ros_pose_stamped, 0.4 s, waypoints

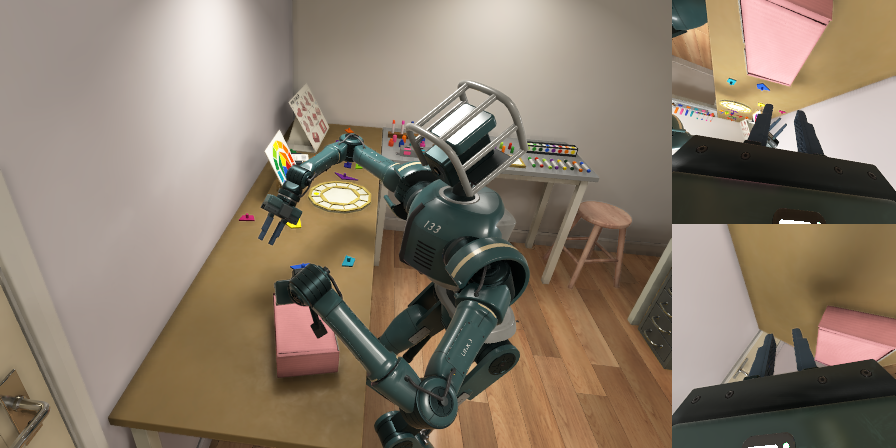R 498 -215 195, 53 43 -73, -82 5 -57, 25. L 462 119 257, 1 -70 -71, 100 0 1, 31. Base. Camera 581 869 916, -22 -82 -52, -97 23 5
right_pose: {position: {x: 0.4983, y: -0.2148, z: 0.1949}, orientation: {x: -0.688, y: 0.626, z: -0.052, w: 0.363}}
right_gripper: {position: 0.0245}
left_pose: {position: {x: 0.4620, y: 0.1188, z: 0.2569}, orientation: {x: 0.654, y: 0.654, z: -0.266, w: 0.271}}
left_gripper: {position: 0.0312}
base: {forward: 0.0000, left: 0.0000, turn_left: 0.000}

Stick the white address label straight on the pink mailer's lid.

right_pose: {position: {x: 0.4863, y: -0.2699, z: 0.2152}, orientation: {x: -0.673, y: 0.540, z: -0.202, w: 0.464}}
right_gripper: {position: 0.0305}
left_pose: {position: {x: 0.4629, y: 0.1197, z: 0.2576}, orientation: {x: 0.653, y: 0.653, z: -0.267, w: 0.274}}
base: {forward: -0.0001, left: 0.0003, turn_left: 0.000}
